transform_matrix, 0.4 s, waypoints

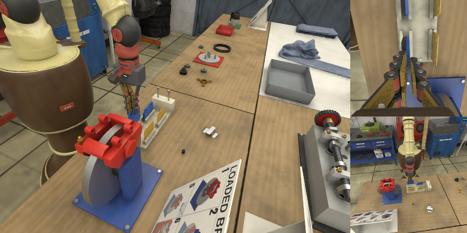R 515 147 139, 1 -1 -100, 92 39 1, 4. Base. Camera 1014 -165 605, -51 56 -65, 70 72 7
matrix: -0.392 0.920 0.009 0.515 0.920 0.392 -0.006 0.147 -0.009 0.006 -1.000 0.139; gripper: 0.004
base: 0.000 0.000 0.000

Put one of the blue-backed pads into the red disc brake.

matrix: -0.391 0.920 0.005 0.551 0.920 0.391 -0.007 0.115 -0.008 0.002 -1.000 0.300; gripper: 0.000
